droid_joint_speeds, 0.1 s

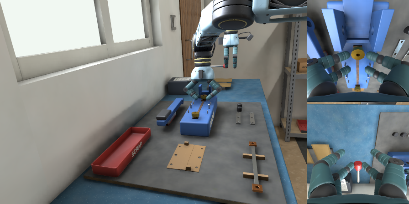R joints 124 36 -127 102 -66 71 128, 483 -162 164, 0 0 -100, -24 97 0, 57, tips 19 -37 131, 19 37 131, -19 16 131, -19 -16 131. L joints 96 21 -112 83 -84 80 -107, 510 111 67, -3 14 -99, -97 -23 0, 30, tips 18 23 109, 19 -23 109, -19 -23 109, -19 23 109. Torso joints 682. Base. Camera 195 865 336, 56 -77 -30, -82 -56 -10

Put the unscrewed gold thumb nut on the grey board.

[0.00, 0.00, 0.00, 0.00, 0.00, 0.00, 0.00, 0.48, 0.000, 0.000, 0.000, 0.000, 0.000, 0.000, 0.000, 0.000, 0.000, 0.000, 0.000, 0.000, 0.00, 0.00, 0.00, 0.00, 0.00, 0.00, 0.00, 0.74, 0.000, 0.000, 0.000, 0.000, 0.000, 0.000, 0.000, 0.000, 0.000, 0.000, 0.000, 0.000, 0.000, 0.000, 0.000, 0.00]
